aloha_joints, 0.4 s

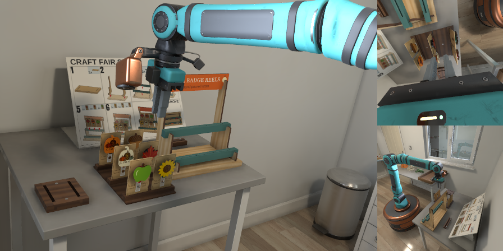R joints -35 5 92 1 79 -77, 598 384 220, 4 6 -100, -93 -36 -6, 18. Camera -310 552 518, 91 -25 -33, -22 -97 13
[-0.613, 0.082, 1.613, 0.023, 1.380, -1.337, 0.16]

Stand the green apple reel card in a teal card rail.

[-0.771, 0.067, 1.758, -0.032, 1.250, -1.167, 0.16]
